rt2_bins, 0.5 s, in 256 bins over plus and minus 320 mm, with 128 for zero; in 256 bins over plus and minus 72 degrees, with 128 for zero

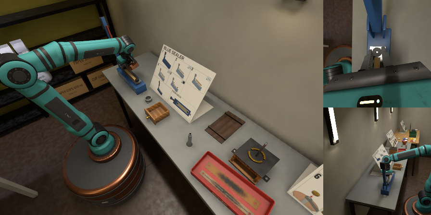R 506 70 99, 4 49 -87, 100 -7 0, 24. Base. Camera -87 -796 710, 50 46 -74, 60 -80 -9

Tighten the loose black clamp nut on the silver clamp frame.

0 127 129 128 128 128 52 255 128 128 128
